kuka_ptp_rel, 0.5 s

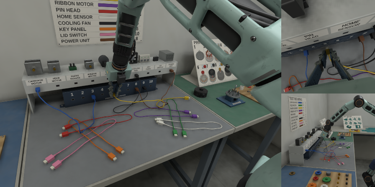R joints -7 55 -25 84 44 24 -29, 711 -116 862, 41 -9 -91, -22 -98 0, 15. Torso joints 371. Base. Camera 86 258 1263, 66 -58 -49, -63 -77 6

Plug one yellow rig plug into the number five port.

PTP_REL {A1 0.08, A2 2.43, A3 -1.02, A4 -3.95, A5 -0.75, A6 2.25, A7 1.89}
GRIP(0.0)
